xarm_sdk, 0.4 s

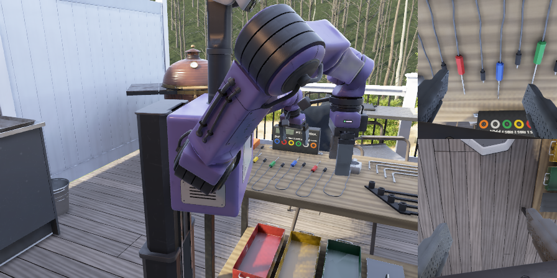R 350 -80 299, 0 0 -100, 0 100 0, 94. L 271 543 159, 15 26 -95, -88 47 0, 94. Base. Camera 219 -807 563, -23 93 -29, 97 24 -1
right.set_servo_cartesian([349.5, -79.7, 298.6, -180.0, 0.0, 180.0])
right.set_gripper_position(850)
left.set_servo_cartesian([270.7, 543.4, 159.4, -179.8, 17.5, -118.1])
left.set_gripper_position(850)
base.move(0.0, 0.0, 0.0)

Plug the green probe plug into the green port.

right.set_servo_cartesian([349.7, -79.6, 298.6, -180.0, 0.0, 180.0])
left.set_servo_cartesian([264.2, 548.9, 147.0, -179.9, 17.2, -116.1])
left.set_gripper_position(751)
base.move(0.1, 0.0, 0.0)
